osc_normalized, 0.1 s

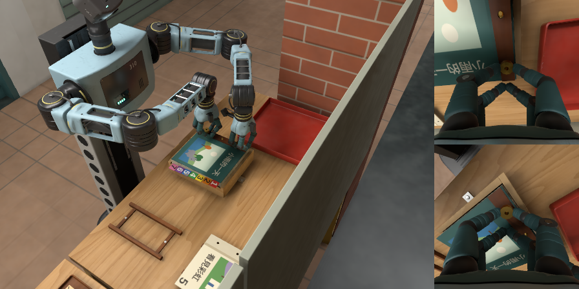R 345 126 93, 0 0 -100, 58 81 0, 15, tips 19 -15 131, 19 16 130, -19 6 128, -19 -6 127. L 488 135 93, 0 -1 -100, 12 99 -1, 15, tips 18 15 130, 19 -16 131, -19 -7 128, -19 5 128. Base. Camera 955 -671 1048, -41 57 -71, 84 54 -5

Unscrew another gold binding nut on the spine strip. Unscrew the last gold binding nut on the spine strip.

[0.002, 0.008, -0.006, -0.002, 0.010, 0.068, 1.00, 0.000, 0.000, 0.000, 0.000, 0.000, 0.000, 0.000, 0.000, 0.000, 0.000, 0.000, 0.000, 0.001, 0.003, -0.004, 0.001, 0.001, 0.073, 0.99, 0.000, 0.000, 0.000, 0.000, 0.000, 0.000, 0.000, 0.000, 0.000, 0.000, 0.000, 0.000, 0.000, 0.000, 0.000]
